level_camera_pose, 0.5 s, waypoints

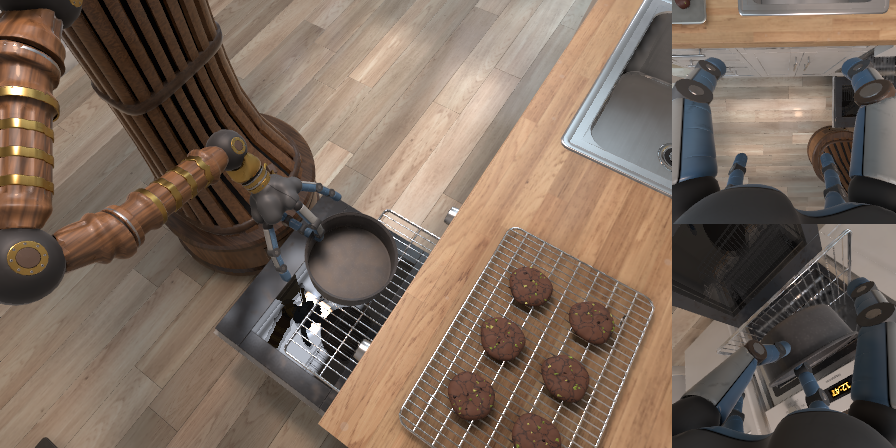R -97 969 460, 54 78 -30, 68 -62 -38, 0, tips 0 0 175, 116 0 177, 0 19 179, -116 0 177. L 347 494 1063, 33 91 -24, 11 -29 -95, 195, tips 0 110 179, 110 0 179, 0 -110 179, -110 0 179. Camera 1679, -4 89 45, 100 4 0
R476742365554578470568438462000t500500500i500500500m500500500r500500500 L587624516533591476511471405195t500500500i500500500m500500500r500500500

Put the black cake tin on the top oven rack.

R475744364555577469567436462000t500511493m501463470
